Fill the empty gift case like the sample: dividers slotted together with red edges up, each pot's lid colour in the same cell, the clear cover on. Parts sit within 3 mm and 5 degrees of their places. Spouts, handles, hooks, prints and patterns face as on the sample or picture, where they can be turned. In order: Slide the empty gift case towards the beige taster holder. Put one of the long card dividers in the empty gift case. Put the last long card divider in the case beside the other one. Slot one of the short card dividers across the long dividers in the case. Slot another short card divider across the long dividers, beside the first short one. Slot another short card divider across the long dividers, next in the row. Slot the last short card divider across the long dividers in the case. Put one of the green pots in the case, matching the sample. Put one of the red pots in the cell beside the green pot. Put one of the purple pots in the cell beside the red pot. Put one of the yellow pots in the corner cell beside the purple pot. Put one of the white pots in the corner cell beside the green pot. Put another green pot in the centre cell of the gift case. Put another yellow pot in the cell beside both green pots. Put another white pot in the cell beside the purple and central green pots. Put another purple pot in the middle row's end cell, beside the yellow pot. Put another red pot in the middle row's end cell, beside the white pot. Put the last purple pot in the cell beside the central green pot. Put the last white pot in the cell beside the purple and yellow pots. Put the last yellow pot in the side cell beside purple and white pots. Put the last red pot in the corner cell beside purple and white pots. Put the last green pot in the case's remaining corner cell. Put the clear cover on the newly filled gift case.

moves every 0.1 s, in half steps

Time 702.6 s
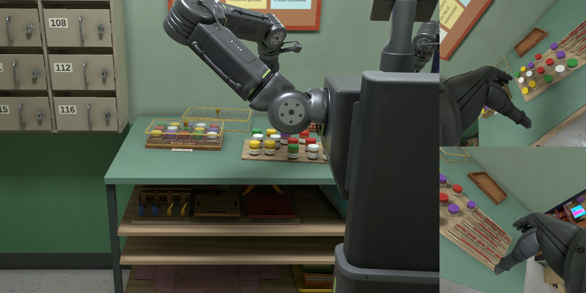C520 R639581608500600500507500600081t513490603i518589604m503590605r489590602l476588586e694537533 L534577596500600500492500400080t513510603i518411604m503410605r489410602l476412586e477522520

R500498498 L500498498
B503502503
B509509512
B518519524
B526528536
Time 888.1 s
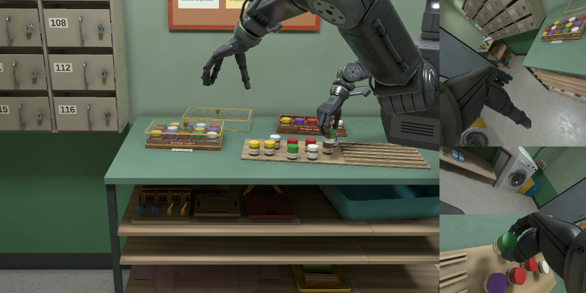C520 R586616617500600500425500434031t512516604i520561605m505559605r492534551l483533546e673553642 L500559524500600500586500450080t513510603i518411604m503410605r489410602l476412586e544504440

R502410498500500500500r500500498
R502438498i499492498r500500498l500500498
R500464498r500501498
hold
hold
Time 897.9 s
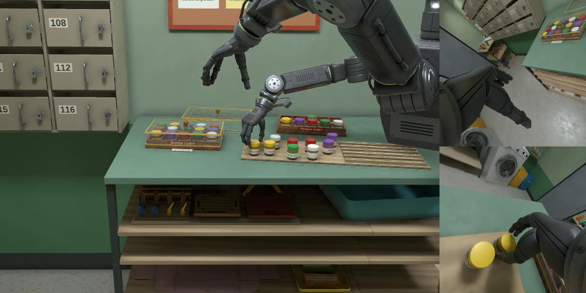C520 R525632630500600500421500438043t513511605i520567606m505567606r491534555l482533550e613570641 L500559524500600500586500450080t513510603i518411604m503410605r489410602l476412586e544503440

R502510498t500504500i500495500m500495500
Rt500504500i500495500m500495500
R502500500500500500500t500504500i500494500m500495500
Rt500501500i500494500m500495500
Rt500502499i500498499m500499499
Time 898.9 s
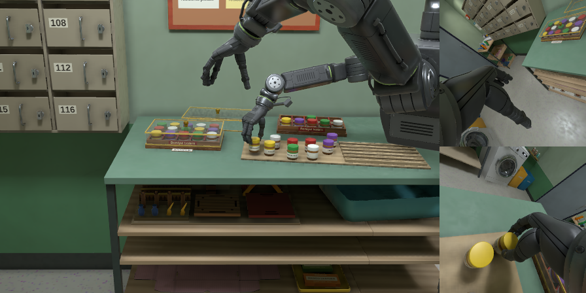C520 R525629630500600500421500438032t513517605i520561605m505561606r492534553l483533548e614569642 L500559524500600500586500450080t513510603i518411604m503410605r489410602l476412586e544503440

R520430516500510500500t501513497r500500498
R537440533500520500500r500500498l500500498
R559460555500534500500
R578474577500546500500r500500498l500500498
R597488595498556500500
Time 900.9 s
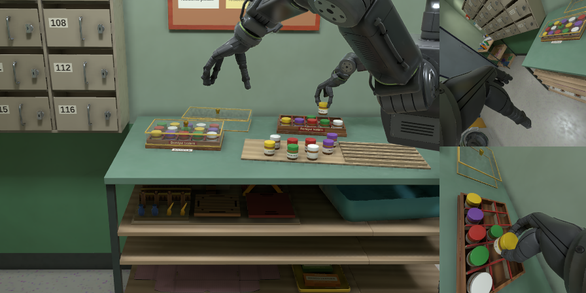C520 R601619708500600500440500580031t513516604i520560605m505560605r492535547l482535543e670554643 L501559524500600500586500450080t513510603i518411604m503410605r489410602l476412586e544503440

R511506508
R504504501500502498500
R500500498
hold
hold
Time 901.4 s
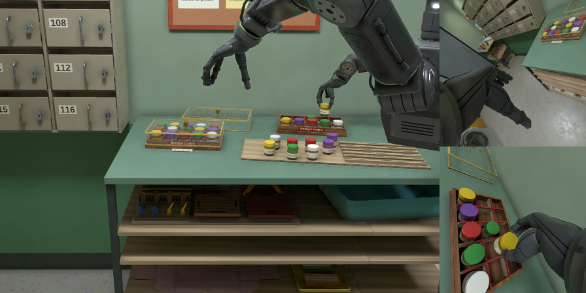C520 R602620710500600500443500582031t513516604i520560605m505560605r492535547l482535543e670555643 L500559524500600500586500450080t513510603i518411604m503410605r489410602l476412586e544503440

hold
hold
R499496496
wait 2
Rt500514497r499501500
hold
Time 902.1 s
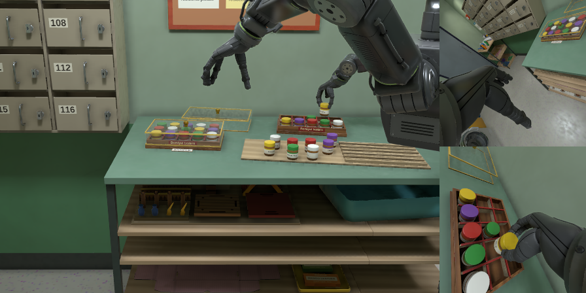C520 R602620710501600500442500582031t513516604i520560605m505560605r491536547l482535543e670555643 L500559524500600500586500450080t513510603i518411604m503410605r489410602l476412586e544503440

hold
R501506496
R503516494
R503532494500500502500
R503544496
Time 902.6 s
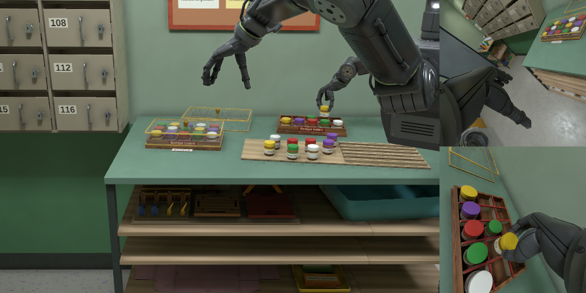C520 R602624709500600500442500582031t512516604i520560605m505560605r491536547l482535543e670555643 L500559524500600500586500450080t513510603i518411604m503410605r489410602l476412586e544503440

R500552498
R500552498
R500538498
R500522498t501510498i499494499m500495498
R501510496t500503500i500498500m500498500
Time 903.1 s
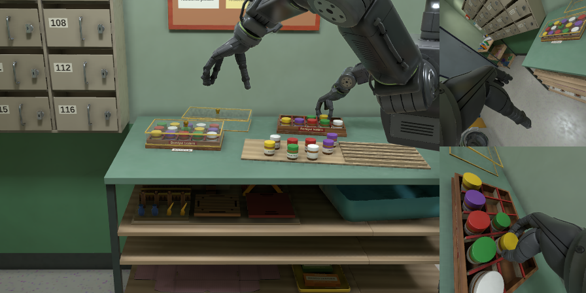C520 R602633709500600500442500582032t512516604i520560605m505560605r491536547l482535543e667558644 L500559524500600500586500450080t513510603i518411604m503410605r489410602l476412586e544503440

R501504496t500499500i500501500m500501500
Rt500499500i500501500m500502500
R500496498t500499500i500502500m500502500
Rt500498500i500503500m500503500
Rt500495500i500506500m500506500r500499501l500500501
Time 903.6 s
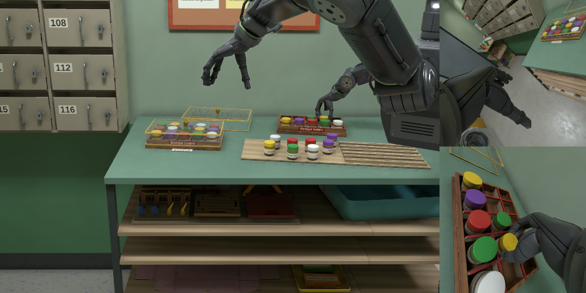C520 R602633709500600500442500582038t512513605i520563605m505563605r491536547l482535543e666558644 L500559524500600500586500450080t513510603i518411604m503410605r489410602l476412586e544503440

Ri500506500m500507500r500500503l500499503
Rm500505500r500500504
Rr500499502l501498503
R501496496t501500500i500501500r501498504l501499503
R501484496l501499503
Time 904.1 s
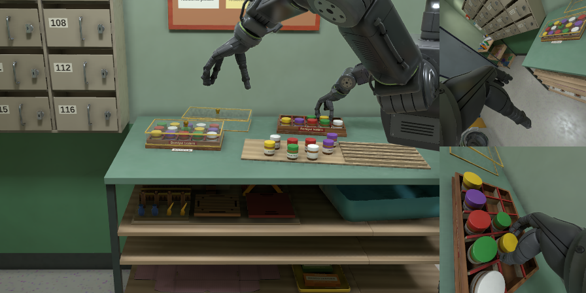C520 R602633709500600500442500582047t512509604i520568605m505569605r492534552l482533548e666558644 L500559524500600500586500450080t513510603i518411604m503410605r489410602l476412586e544503440

R496470491500498500500r500499504l500500503
R480458476500492500500r500500502
R460456454500484500500l500500501
R438466430500474500500r500500501
R419478408500466500500
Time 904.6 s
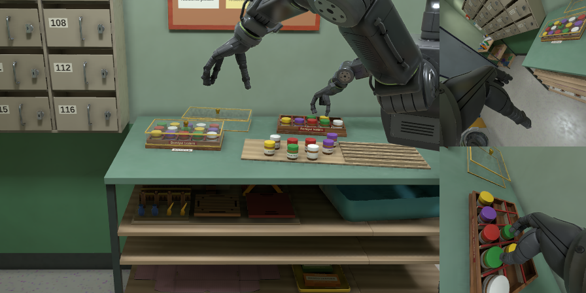C520 R595625701500600500434500575047t513509604i520569605m505569605r492534555l482533550e669556644 L501559524500600500586500450080t513510603i518411604m503410605r489410602l476412586e544503440

R403490393500460500500
R395496383500456500500
R392498379500454500500
R390498376500454500500
R392498377498454500500
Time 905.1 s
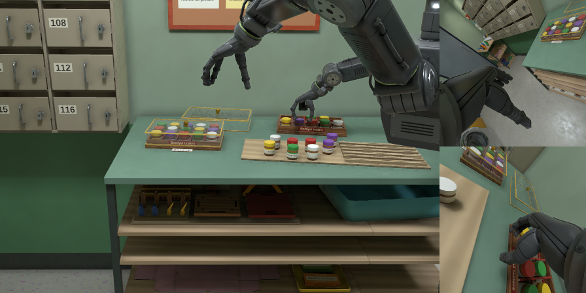C520 R572625676501600501413500550047t513509604i520569605m505569605r492534555l482533550e663558646 L500559524500600500586500450080t513510603i518411604m503410605r489410602l476412586e544503440

R392498379498454500500e430516516
R392498379498454500500e422514514
R395498383500456502500
R409500396500462502500
R428504416500468502500
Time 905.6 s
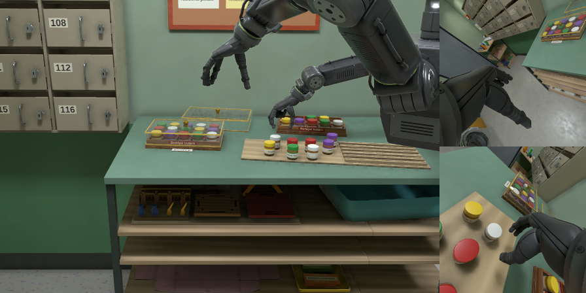C520 R550625651501600500402501520047t513509604i520569605m505569605r492534555l482533550e647562648 L500559524500600500586500450080t513510603i518411604m503410605r489410602l476412586e544503440

R453506445500480500500
R475506469500488500500
R490504486
hold
hold
hold
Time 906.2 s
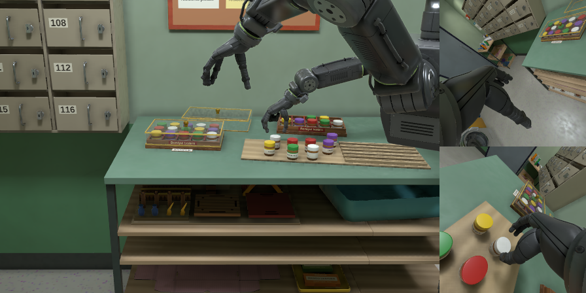C520 R545626646501600500401501513047t513509604i520569605m505569605r492534555l482533550e641564648 L500559524500600500586500450080t513510603i518411604m503410605r489410602l476412586e544503440

hold
hold
R502498500
hold
R502498500
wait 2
R502508500
R500518500500500502500
R500530500
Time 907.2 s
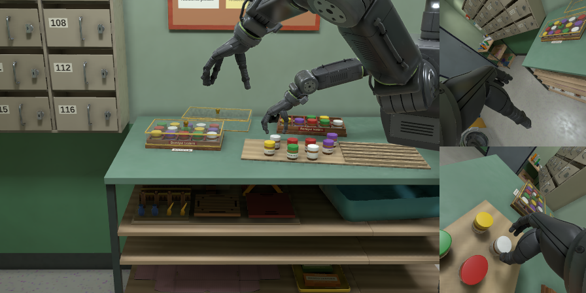C520 R545628646500600500401500513047t513509604i520569605m505569605r492534555l482533550e640564648 L500559524500600500586500450080t513510603i518411604m503410605r489410602l476412586e544503440

R500536500t500503500i500497500m500497500
R502530498t500505500i500495500m500495500
R502520498t500505500m500495500
Rt500505500i500495500m500495500
R500504498t500504500i500495500m500495500
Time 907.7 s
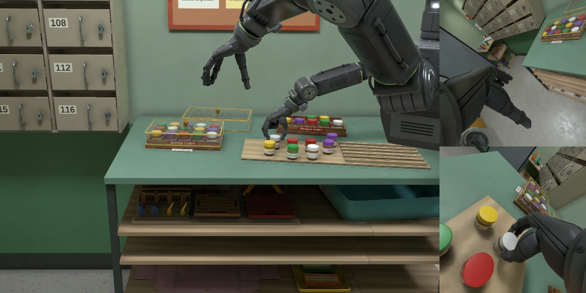C520 R545633646500600500401500513036t513515605i520563605m505563605r492534555l482533550e640567647 L500559524500600500586500450080t513510603i518411604m503410605r489410602l476412586e544503440

R500500498t500504500i500494500m500495500
Rt500499500i500499500m500495500
Rt500501500i500498500m500499500
R502496498t500507499i499497499m500498499r500500499
R502486498t501513498i499494499m500497498r500500498l501500498
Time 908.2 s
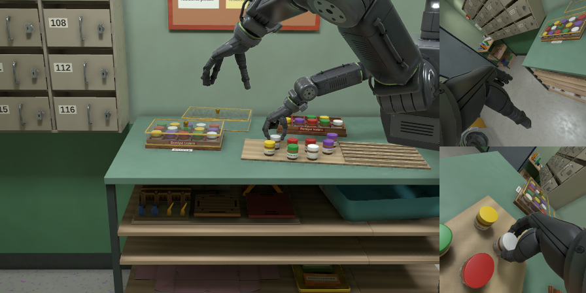C520 R545633646500600500401500513033t513515605i520561606m505560605r492534555l482533550e639567647 L500559524500600500586500450080t513510603i518411604m503410605r489410602l476412586e544503440

R502472498t501511498i499495499r500500497
R500450498i499494499m500495499
R502434500r500500498l501500498
R509430516500506500500t501511498i499493499r500500498
R518438534500512500500t501512498m500494498r500500498l500500498
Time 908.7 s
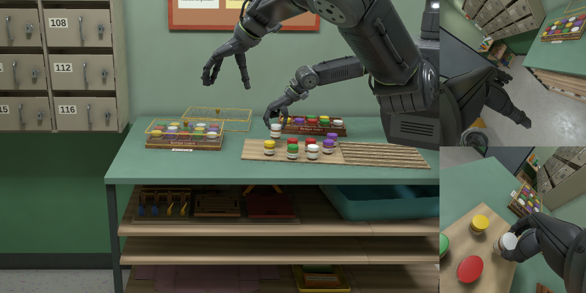C520 R546622648500600500401500514032t513516604i520561606m505560605r492533552l483533547e642563648 L500559524500600500586500450080t513510603i518411604m503410605r489410602l476412586e544503440

R532454559500522500500t501514497i499492498r500500498l500500498e526472503
R542470583500530500500r500500498l500500498
R554484607500538500500r500500498
R561492623500544500500r500501498l500501498
R568496632500548500500
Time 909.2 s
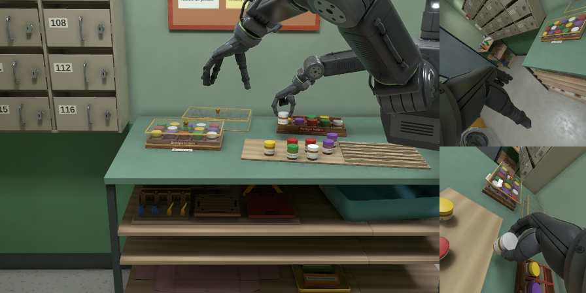C520 R555617669500600500408500539031t513516604i520560605m505559605r492534549l482533544e649559648 L500559524500600500586500450080t513510603i518411604m503410605r489410602l476412586e544503440

R569498634502550500500
R569498634502550498500
R569498634502550498500r499501499l500501499
R568500632502548498500
R565502626502546500500
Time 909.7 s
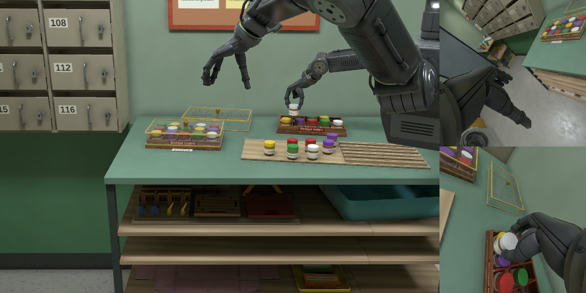C520 R570617698500600500428500569031t513516604i520560605m505559605r491535548l482535543e652559648 L500559524500600500586500450080t513510603i518411604m503410605r489410602l476412586e544503440

R555504610502540500500
R543508587502532500500e473502503
R528510556502520500500t500513498r500501499
R515508529502512500500
R506504511
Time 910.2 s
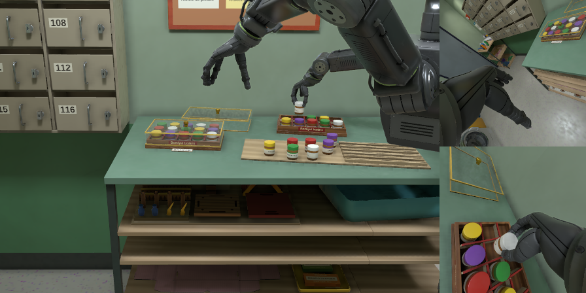C520 R577620714500600500442500582031t512516604i520560605m505559605r491536547l482535543e648560648 L500559524500600500586500450080t513510603i518411604m503410605r489410602l476412586e544504440

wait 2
R501498496
hold
R501498496
R501506496
R501516496500500498500
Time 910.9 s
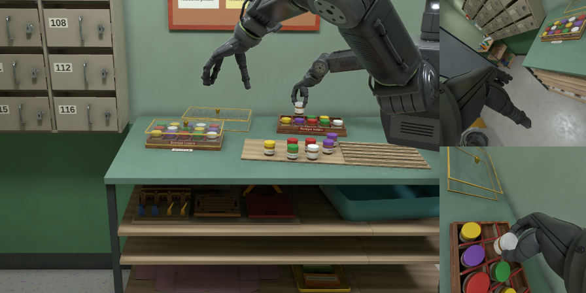C520 R577620714500600500443500582031t512516605i520560605m505559605r491536547l482535543e648560648 L500559524500600500586500450080t513510603i518411604m503410605r489410602l476412586e544504440

R501534496
R501546496
R501554496
R500550498
R501538496
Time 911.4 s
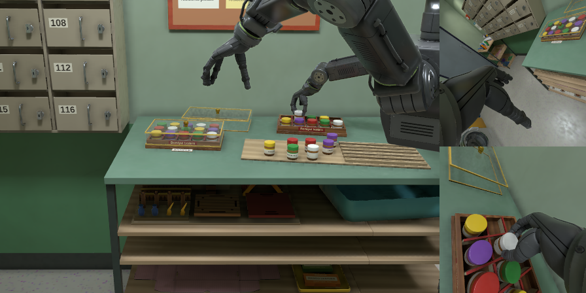C520 R577630713501600500443500582031t512516605i520560605m505559605r491536547l482535543e645564648 L500559524500600500586500450080t513510603i518411604m503410605r489410602l476412586e544504440

R503524496t501511498i500495499m500496499
R502510498t500504500i500498500m500499500
Rt500499500i500501500m500501500
Rt500499500m500501500
Rt500498500i500502500m500502500
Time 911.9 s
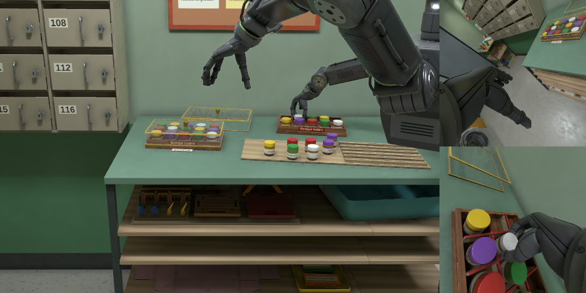C520 R577633714501600500443500582036t512514605i520562605m505561606r491536547l482535543e644565648 L500559524500600500586500450080t513510603i518411604m503410605r489410602l476412586e544504440

Rt500498500i500502500m500502500
Rt500495500i500506500m500507500r500499501l500500501
Ri500506500m500507500r500498503l501498502
R501496496r500499505l500499504
Rt501499500l500499503
Rr500500502
R500496498r500501503l500500503
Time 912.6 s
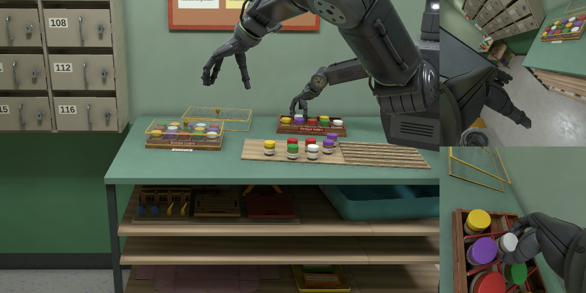C520 R577633713501600500443500582047t512509605i520568605m505569606r491534552l482533546e644565648 L500559524500600500586500450080t513510603i518411604m503410605r489410602l476412586e544504440

R500486498
R503472494500498500500
R509460475500490500500r500500501
R517454452500478500500l501500501
R526462421500466502500r500499501
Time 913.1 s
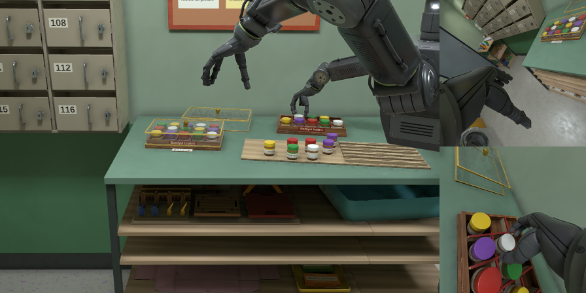C520 R578628710501600500438500579047t513509605i520568605m505569606r492535554l482533549e650562648 L500559524500600500586500450080t513510603i518411604m503410605r489410602l476412586e544504440

R535474397500454502500
R541488373498446500500
R546494360498440500500
R549498354498436500500r500500501
R549498352498434500500i500501500
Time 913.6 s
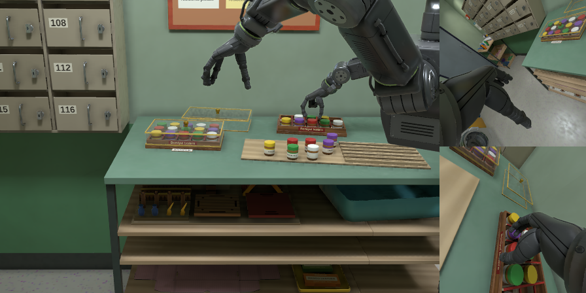C520 R587625685500600501413500549047t513509605i520568605m505569606r492534555l482533550e670555643 L501559524500600500586500450080t513510603i518411604m503410605r489410602l476412586e544504440

R547500352498434500500
R546500358496438501500
R541504375496446501500
R532504400496456499500
R520508433498470500500
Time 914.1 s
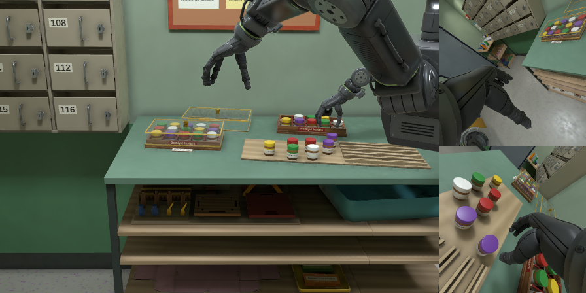C520 R596625657500600501400500509047t513509605i520569605m505569606r492534556l482533550e683549636 L501559524500600500586500450080t513510603i518411604m503410605r489410602l476412586e544504440

R511508461498482500500
R505506483
R503502492
hold
hold
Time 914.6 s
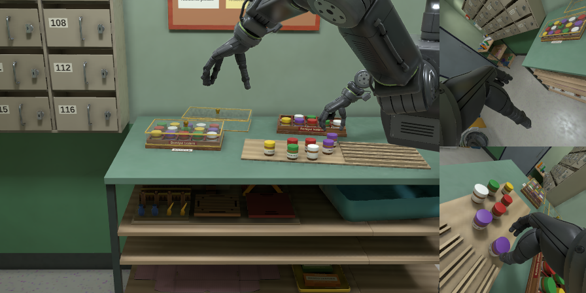C520 R598626653500600500400500501047t513509605i520569605m505569606r492534556l482533550e684549636 L500559524500600500586500450080t513510603i518411604m503410605r489410602l476412586e544504440

hold
R501508496
R501518496
R503530496
R503536496t500503500i500497500m500497500
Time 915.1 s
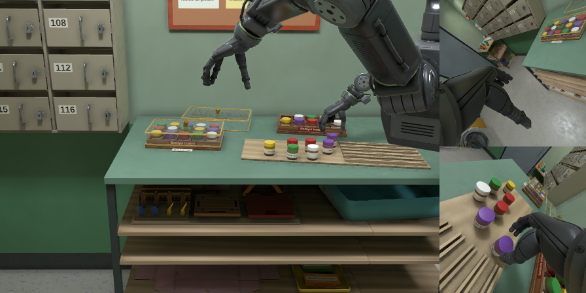C520 R598630652500600500400500501047t513509605i520569605m505569606r492534556l482533550e683549636 L500559524500600500586500450080t513510603i518411604m503410605r489410602l476412586e544504440

R502530498t500505500i500495500m500495500
R500520498m500495500
Rt500504500i500495500m500495500
Rt500504500i500495500m500495500
Rt500504500i500495500m500494500
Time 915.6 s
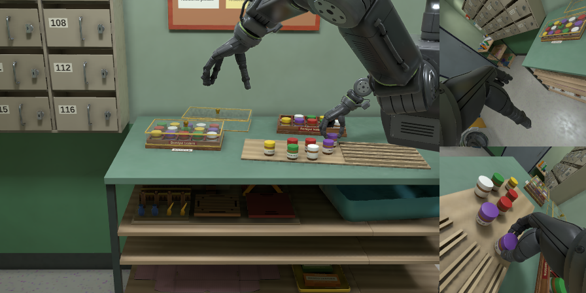C520 R598633652500600500400500501034t513515605i520562605m505562606r492534556l482533550e682550637 L500559524500600500586500450080t513510603i518411604m503410605r489410602l476412586e544504440

Rt500501500i500495500m500499500
Rt500499500i500494500
R502496498t500506499i499498500m500497499r500500499
R502484498t501512498i499497499m500494498r500500498l500500498
R500468498t501511498i499499499m500496499
